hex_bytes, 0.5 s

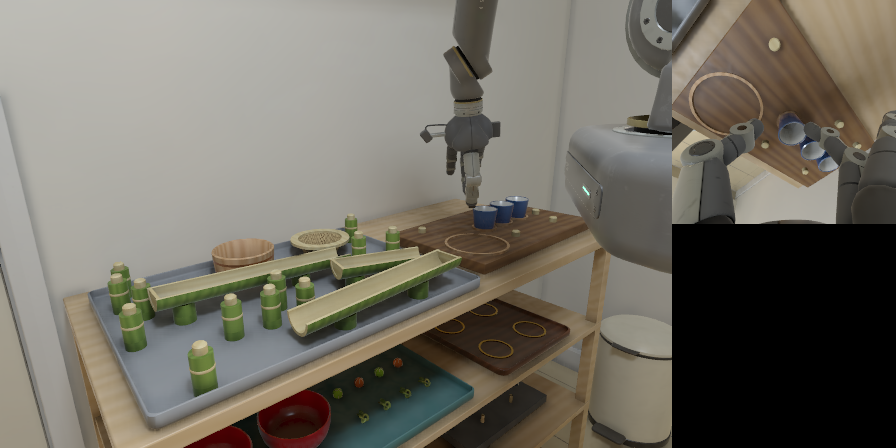R 294 232 1000, 9 99 12, 14 -13 98, 55, tips 0 -40 176, 30 125 157, 0 38 178, -30 124 157. Base. Camera 355, -1 29 96, 100 4 0

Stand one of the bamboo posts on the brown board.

CB650272487772F959C0C8008347FB8007F38128007AC7F48007E181A800800800
